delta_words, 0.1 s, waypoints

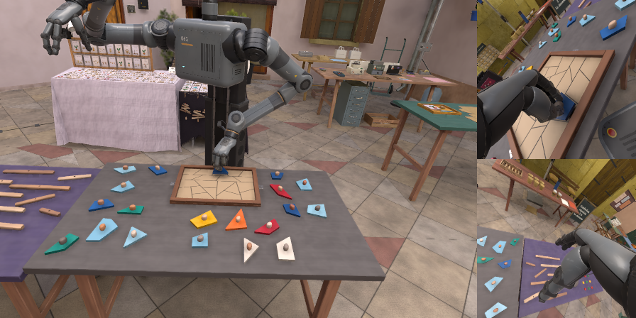R -531 146 925, 0 100 0, -49 0 -87, 96, tips 17 -13 122, 29 106 123, 6 107 125, -13 40 67. L -46 626 1040, -1 100 0, 49 1 87, 8, tips 16 -35 124, 25 -59 125, 6 -59 124, -13 -42 56. Base. Camera 674, 3 49 87, 100 -6 0

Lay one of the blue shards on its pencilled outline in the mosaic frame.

R near 1t500500500r500500501 L down 4 away 1 tipaway 0 close 8t502483494i499510497m500506498r500500500 B500500500
